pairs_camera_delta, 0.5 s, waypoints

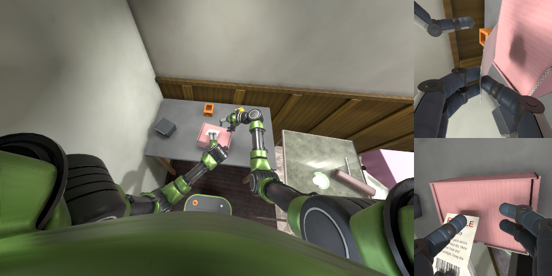R 121 -74 927, -35 29 89, 88 43 20, 40, tips 0 -29 145, 12 28 146, -12 28 147. L 28 -13 873, -6 -63 77, -14 77 62, 0, tips 0 4 145, 12 -9 146, -12 -8 146. Base. Camera 976, 0 -46 -89

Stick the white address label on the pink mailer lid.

R: position x=+0 y=+0 z=+0 index index_x=+0 index_y=+0 index_z=+0 middle middle_x=+0 middle_y=+0 middle_z=+0 | L: position x=+21 y=+11 z=+62 rotation rx=-0.3 ry=+0.4 rz=-0.3 thumb thumb_x=+0 thumb_y=-7 thumb_z=-3 index index_x=+0 index_y=+7 index_z=-2 middle middle_x=+0 middle_y=+10 middle_z=-5 | base forward=+0 left=+0 turn_left=+0.0
